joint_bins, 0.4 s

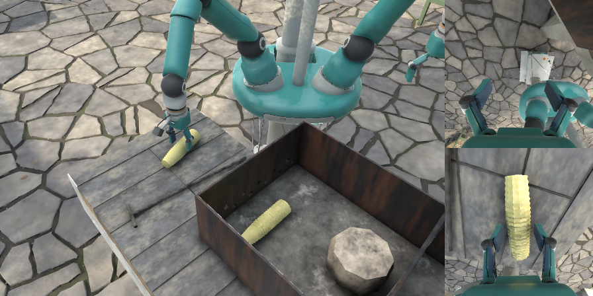R joints 28 25 105 -26 43 18, 428 -422 47, 0 0 -100, -45 -89 0, 58. L joints -4 6 88 -20 87 5, 419 290 321, 0 0 -100, 0 -100 0, 96. Torso joints 525. Camera 1269 -205 864, -71 -6 -70, -8 100 -1

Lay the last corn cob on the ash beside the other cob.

131 137 130 122 117 133 190 128 128 128 128 128 128 255 128
